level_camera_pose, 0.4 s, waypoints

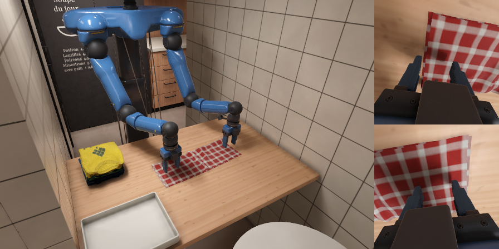R -71 789 889, 0 100 1, -84 0 -54, 56. L 249 789 1097, -5 100 -3, -84 -6 -55, 56. Base. Camera 829, 1 52 86, 100 -1 0
R482697472500600501416500446056 L562697524495600497416494445056 B500500500

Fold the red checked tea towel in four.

R482704472500600501416500446056 L562704524496600498416496445056
